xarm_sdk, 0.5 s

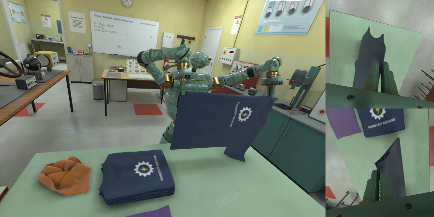R 526 -286 1228, 36 -1 -93, -93 2 -36, 4. L 540 344 1227, 36 -1 -93, 93 -1 36, 6. Base. Camera 1198 -620 1459, -86 30 -41, 27 95 13
right.set_servo_cartesian([526.4, -286.4, 1228.1, -158.6, 0.1, -91.2])
right.set_gripper_position(32)
left.set_servo_cartesian([539.7, 343.8, 1227.3, 158.7, 0.1, 89.4])
left.set_gripper_position(50)
base.move(0.0, 0.0, 0.0)

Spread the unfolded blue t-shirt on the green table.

right.set_servo_cartesian([466.9, -285.2, 1289.7, -153.7, 0.2, -91.1])
right.set_gripper_position(7)
left.set_servo_cartesian([480.8, 346.1, 1289.5, 154.0, 0.2, 89.3])
left.set_gripper_position(58)
base.move(0.0, 0.2, 0.0)
